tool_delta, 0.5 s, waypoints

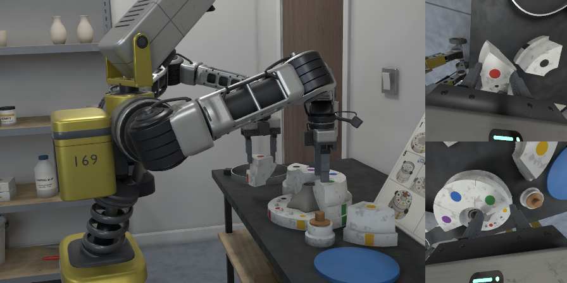R 263 331 1178, 1 100 -1, 0 -1 -100, 58. L 133 339 1413, 1 100 0, 99 -1 17, 61. Base. Camera 464, -1 20 98, 100 4 0

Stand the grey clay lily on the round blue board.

R453446511500500478500 L531497502500500500487 B500500500
